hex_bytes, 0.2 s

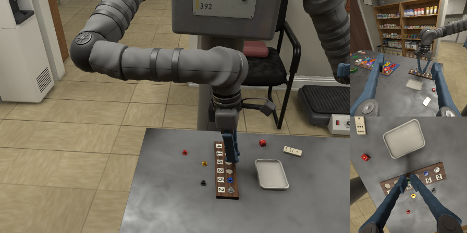R 145 552 581, 17 99 -4, -25 0 -97, 8. L 411 327 578, -94 7 -33, -31 20 93, 124. Camera 600, 0 59 81, 100 1 0

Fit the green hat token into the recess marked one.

7CA6F1829800800800F0C800800800800800800000
